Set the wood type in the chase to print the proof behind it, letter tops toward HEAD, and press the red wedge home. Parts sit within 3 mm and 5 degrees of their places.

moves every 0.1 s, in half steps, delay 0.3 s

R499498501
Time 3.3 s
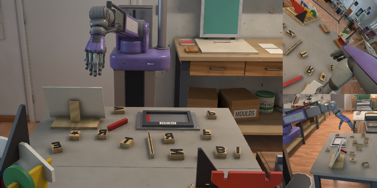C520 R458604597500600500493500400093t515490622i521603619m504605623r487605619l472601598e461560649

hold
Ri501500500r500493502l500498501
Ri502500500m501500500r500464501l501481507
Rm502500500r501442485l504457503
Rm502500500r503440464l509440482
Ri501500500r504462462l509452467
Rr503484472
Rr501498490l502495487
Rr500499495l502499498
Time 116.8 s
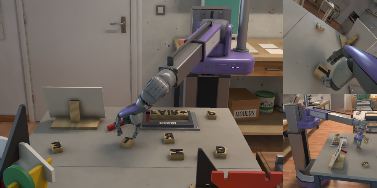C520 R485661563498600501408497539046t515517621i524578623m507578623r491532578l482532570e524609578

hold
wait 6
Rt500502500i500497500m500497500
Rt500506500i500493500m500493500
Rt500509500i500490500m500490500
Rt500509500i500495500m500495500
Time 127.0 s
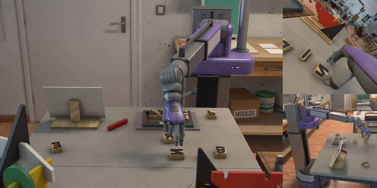C520 R531654541500600498500498400040t514520622i524575623m506575623r491531578l482532570e537602593

R499518501t501497500i500503500m500503500
R499538501499500499500t501494500i500507500m500506500
R499550501t500494500m500506500
R499546501
R500534503
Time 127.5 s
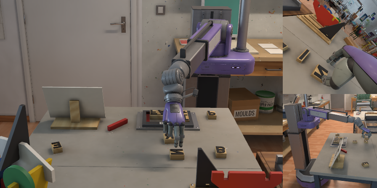C520 R531655541500600498500498400041t515520622i524575623m506576623r491531578l482532570e538603593

R500522503
R500508503
hold
hold
Rt500502500i500501500m500498500
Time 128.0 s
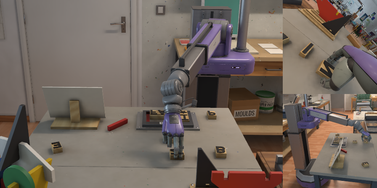C520 R531665541500600497500497400052t515514622i524581623m506581623r491531578l482532570e537612593

Rt500506500i500497500m500495500
Rt500509500i500494500m500491500
Rt500509500i500491500m500495500
Ri500494500m500495500
Rt500494500m500499500
Rt501503498i499494499m500494498r500500498l500500499
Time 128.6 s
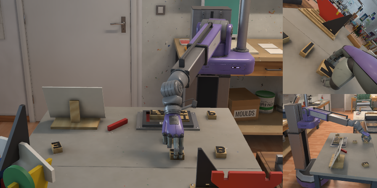C520 R531665541500600497499497400041t515520622i524577623m506575623r491531578l482532570e537612593

Rt502513495i499490498m500491497r500499496l501499497
R499494501t502522493i499490498m499489496l501499496
R499468501t502521494m499491497r500499496l502499496
R499442510500506500500t502522494i499488498m499489497r500499496l502500496
R502436551500532500500r500499496l501500496
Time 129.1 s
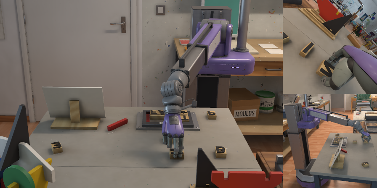C520 R531665541500600497499497400038t515519622i523572623m507572622r491531577l482532569e537612593

R504448597500560500500r500499496l501499496
R504464633500582500500t501522494r500499496l500499496
R503476643500592500500r500499496l500500497
R503486648500596500500r500499496l500500498
R503490648501596501500r500500496l500501498
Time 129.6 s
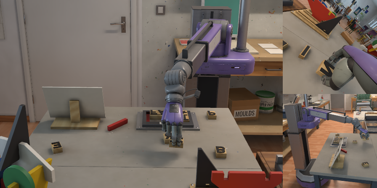C520 R531655549500600497481497402037t515520621i524572623m506571622r492529571l484531562e543603602

R502496650501596501500
R502500647501596501500r500500497
R500504637503590500500
R501508622503580500500m500489497r500500497
R500514593504562501500
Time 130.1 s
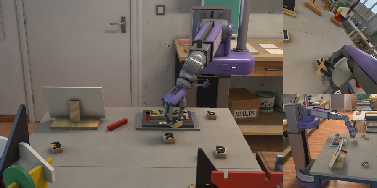C520 R532652584499600497418497444037t515520621i524571623m506571622r492529566l483531557e561600627

R501518564504542501500
R500514535503524500500
hold
hold
hold
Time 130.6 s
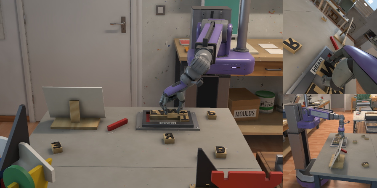C520 R532655611497600499400497501037t515520621i524571623m506571623r492528564l483531557e568602638

R497500497503500500500
R496504496
R496510496503500500500
R497514500
R499514501
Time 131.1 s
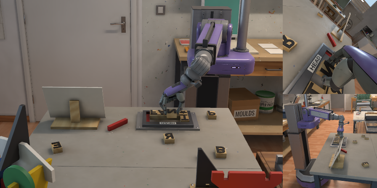C520 R532655611497600500400497504037t515520621i524571623m506571623r492528564l483531557e568603637

R500510503
R502506504
R500502506
R499502507
R499502507
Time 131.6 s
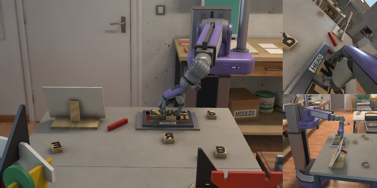C520 R531658611497600501400497504037t515520621i524571623m506571623r492528564l483531557e568605637

R500504506
R500506503
R499512501
R500516500
R500514500
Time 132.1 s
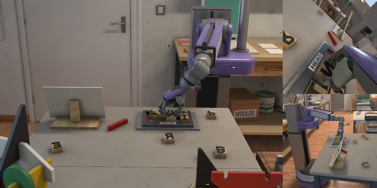C520 R531659612497600501400497503037t515520621i524571623m506572623r492528564l483531557e568606638

R500510500
hold
R499502501
hold
hold
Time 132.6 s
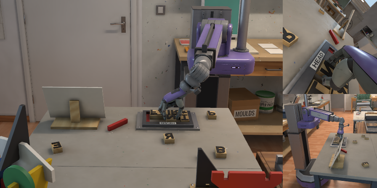C520 R531663612497600501400497504037t515520621i524571623m506571623r492528564l483531557e568608637

hold
Rt501511498i499494499m500494498r500500499
Rt499500500i500501500m500501500r500500501
Rt500499500r499500500
Ri500501500m500501500r500500499
Rt501500500i500501500r500500499
Rt500499500i500501500m500501500
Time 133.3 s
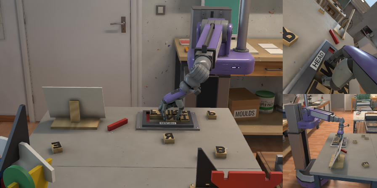C520 R531663612497600501400497504040t514518622i524573623m507573623r492528565l483531557e568608638

Rt500497500i500503500m500503500
hold
Rt500499500i500503500m500504500r500500503l500500502
Rt500501500i500502500r500500505l500500508
R499496501500500492500r499502509l500500505
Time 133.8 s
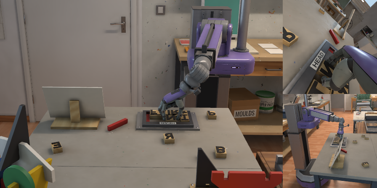C520 R531663612497600501400497504044t515516622i524575623m507575623r492528565l483531557e568608638

R497492500498500479500i500501500l500501508
R496488502496500472500r500501503l499501505
R494488500496500472500i500501500r500501503l500501506
R501490501498500479500r500501503l500500504
R516494501l500500504
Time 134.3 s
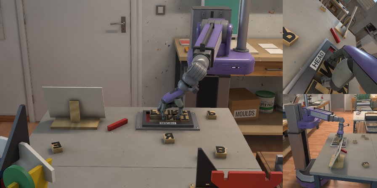C520 R531662612506600501400505504047t515516622i524578623m507578623r491530574l483532565e566607638

R527498501
R531498499
R525498499l500501501
R517498499
R507500501
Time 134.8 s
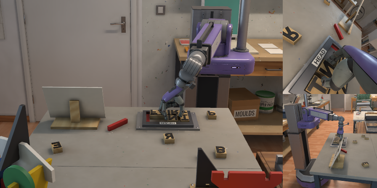C520 R535661612517599499402517503047t515516622i524578623m507578623r491531578l482532570e563603638

hold
hold
R496496502
R496488499
R498472484
R506460464500498503500
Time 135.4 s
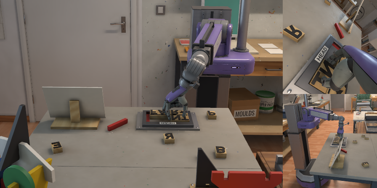C520 R538661612517599499402517503047t515516622i524579623m507579623r491531578l481532570e565603638

R516460425500496506500
R525470389500496508500
R528480365500496508500
R531484356499498510500
R532490355499496510500
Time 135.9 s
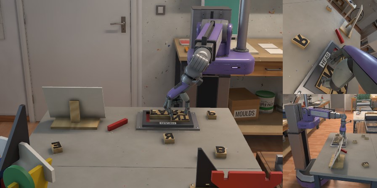C520 R539653602515599500401515502047t515516622i524579623m507579623r491531578l481532570e566598632

R532494355498496511500
R531498356498496511500
R530500358498496511500
R528504368499496510500
R525508383499496510500
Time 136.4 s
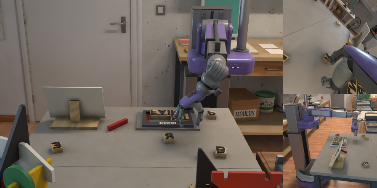C520 R547651563505600501400505499047t515516622i524579623m507579623r491531578l481532570e576598592

R519514413
R512516440497498506500
R506510470
hold
hold
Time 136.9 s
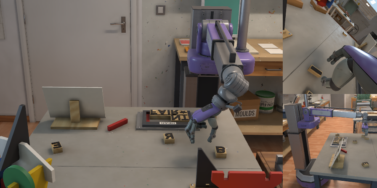C520 R553654537498600501400498497047t515516622i524579623m507579623r491531578l481532570e583602567

hold
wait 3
R497496503
hold
hold
hold
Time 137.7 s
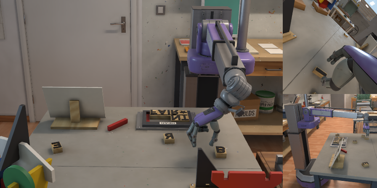C520 R553654536497600500400497496047t515516622i524579623m507579623r491531578l481532570e584602566

R499508499t500501500i500498500m500498500
R500518497t500504500i500495500m500495500
R499530499i500495500
R499534501499500499500i500495500m500495500
R499536501t500503500i500495500m500495500
R500534503t500503500
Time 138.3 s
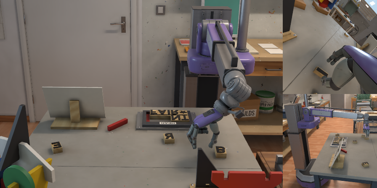C520 R553656535497600500400497496042t515519622i524576623m507575623r491531578l481532571e584604565

R500528503t500503500
R500520503t500504500
R499508501t500502500i500499500m500498500l501500500
Rt501509498i499495499m500495498r500499497l501500498
Rt500501500i500499500m500501500r499500500l501500500
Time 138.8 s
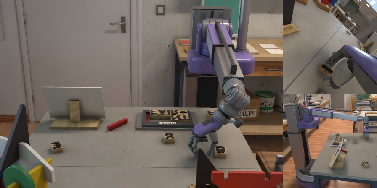C520 R553665536498600500400498496032t515523622i524570623m507570623r491531578l481532571e584612566

Ri500501500m500502500r500500501
Rm500503501
Rt500501501i500499501m500497501
Rt500506500i500494500m500493500
Rt500509500i500491499m500490500
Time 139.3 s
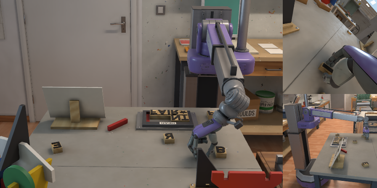C520 R553666536498600499400498496028t515526622i524569623m507569622r491531578l482532570e584612565

Rt500505500m500495500
Rt500504500m500495500r500500499
Rt500504498i499500500m500498499
Rt501513495i499496499m499494497r500499496l501500498
Rt502521491i499492498m499490495l501499496
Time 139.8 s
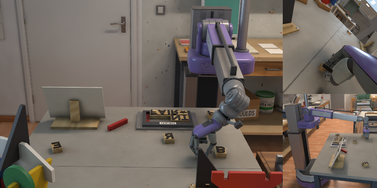C520 R553665536498600499400498496016t515531622i524562623m507561623r492531578l482532570e583612565

R499484501t502521491i499490497m499489494r500499496l502499496
R499456501t502520492i499489497m499488495r500499496l502499496
R493442510500484500500r500499496l501500496
R484446526500456500500r500499496l501499496
R473462540500432500500m500489495r500499496l501499496
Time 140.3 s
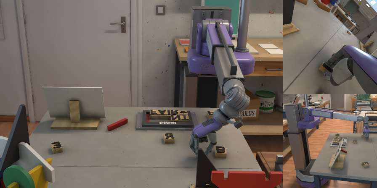C520 R553662535498600499400498496013t515534621i524562622m506561622r492530574l483531565e583609565

R466474551500416500500r500499496l501500496
R463484553500410500500r500499496
R461488556499408499500r500499496
R461490559499408499500r500500496l500500498
R458490565497408500500
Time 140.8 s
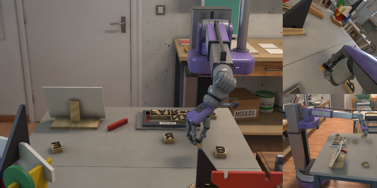C520 R548654543498600499412498452013t515533621i524561622m507561623r492529569l484530559e577602582

R460490569497408500500
R458492573499408499500r500500497
R461494576499408499500
R464496582499406499500
R467498587499406499500
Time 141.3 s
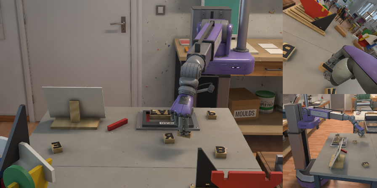C520 R539652558499600498470498404013t515533621i524561622m507561623r492528566l484530557e555600608

R469498592500406497500
R472500594501406499500
R476500598501406499500
R479502601501406499500
R482504604503406497500
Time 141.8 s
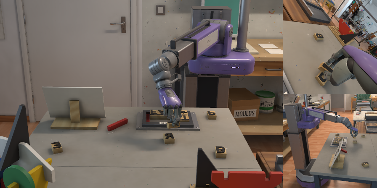C520 R530652580500600498552498415013t515533621i524561622m507561623r492528565l483530556e526600624

R485506601504412498500
R489508591504420498500
R492510575504434498500
R496512557504450498500
R498510537504468498500
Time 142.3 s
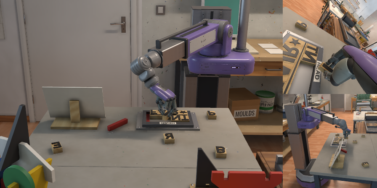C520 R526653604502600498596498472013t515533621i524561622m507561623r492528565l483530556e513601628

R499506518503484500500
hold
hold
hold
hold
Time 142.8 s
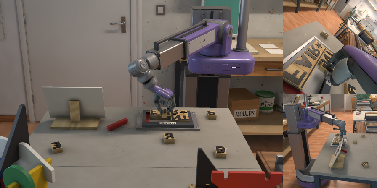C520 R525655612502600500600498497013t515533621i524561622m507561623r492528565l483530556e512603628

hold
hold
R503500500
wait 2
R499498501
hold
R499502501500498500500
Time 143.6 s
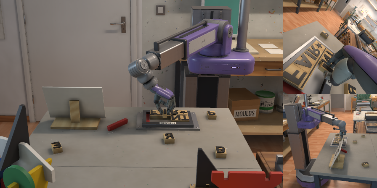C520 R525655611502600500600498497013t515533621i524561622m507561623r492528565l483530556e512603628

R499512504500496497500
R497518506501494496500
R497516506
R499508504
R502504504
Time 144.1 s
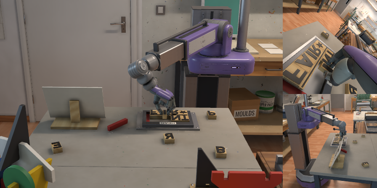C520 R525657612504600501600496499013t515533621i524561622m507561623r492528565l483530556e511605628

R502502504
R500500506
R500502506
R500504503
R500510503
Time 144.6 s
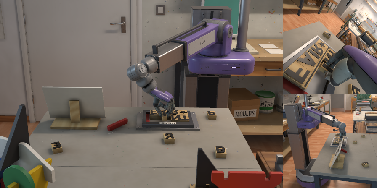C520 R525659613504600501600496500013t515533621i524561622m507561623r492528565l483530556e511607628

R501514501
R501516501
R501512501
R499508501
hold
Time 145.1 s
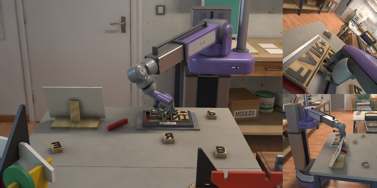C520 R525661613504600501600496500013t515533621i524561622m507560623r492528565l483530556e511608628

hold
R501500501
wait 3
Rt501510497i499495499m499494498r500500499
Rt499500500i500499500m500499500r500500501
Rt500499500i500501500m500501500r499500500
Rr500500499
Rt500500499i500501500m500501500r500500499
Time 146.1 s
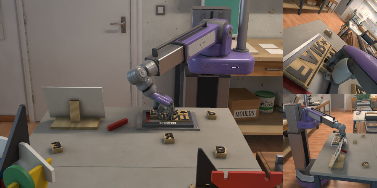C520 R525663613504600501600496500014t515533622i524561623m506561623r492528565l483530556e511610628

Rt500499500i500501500m500501500
Rt500497500i500504500m500504500
Ri500503500
Rm500504500r500500503l500500502
Ri500501500l499500508
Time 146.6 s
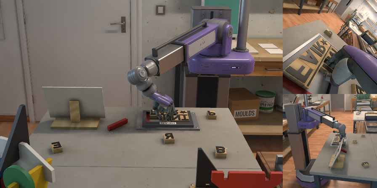C520 R525663613504600501600496500018t515530622i524563623m507563623r492528565l483530556e511610628

R501494501r499502507l499500507
R501488501r499502506
R501474496r499502505l500501502
R501458484499498501500l500501502
R502452458i500501500r500501504l500502506
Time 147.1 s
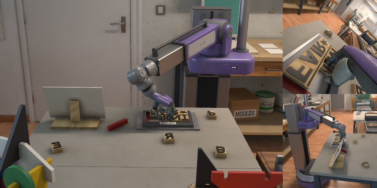C520 R525663613504600501600496500024t515528622i524566623m507567623r492529571l482530563e511609628

R505456422499496501500l500501506
R505468392500494500500l500501502
R506478377500492500500l500501502
R506488380499494501500
R505496389499494501500
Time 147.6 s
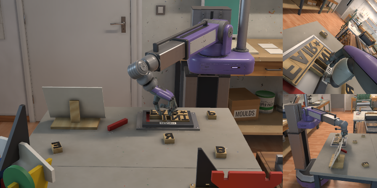C520 R525653602503600500600497502024t515528622i524567623m507567623r491531577l482532569e511601615

R504506414
R504514438497498500500l500500501
R502514463497498500500
R501508484
hold
